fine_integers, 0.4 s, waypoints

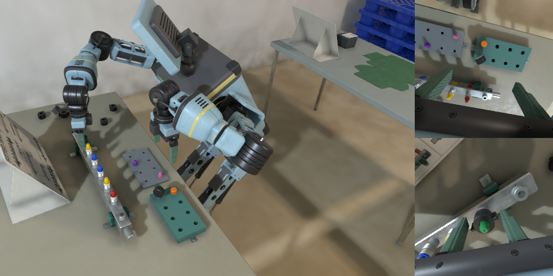R 559 -87 96, -1 0 -100, -35 -94 0, 58. L 382 290 257, 0 1 -100, 0 100 1, 110. Base. Camera 783 1100 994, -46 -65 -60, -85 52 8
55886,-8727,9610,30917,-5511,-128,5764,38170,29026,25692,-2,-31399,-88,11000,0,0,0

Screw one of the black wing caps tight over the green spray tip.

55873,-8772,9700,30337,8267,-94,5764,38196,29030,25698,7,-31404,21,11000,-9,20,1
